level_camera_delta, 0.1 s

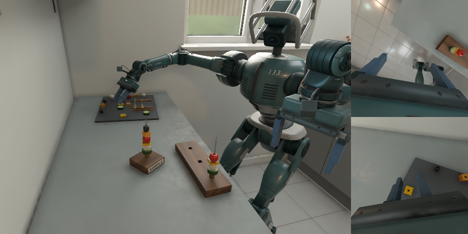R -279 410 1061, -48 71 -52, -73 0 69, 36. L 285 276 417, 0 100 0, -59 0 80, 110. Base. Camera 508, 1 42 91, 100 -3 0

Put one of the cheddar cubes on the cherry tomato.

R454505548501507500500 L500500500 B500500500
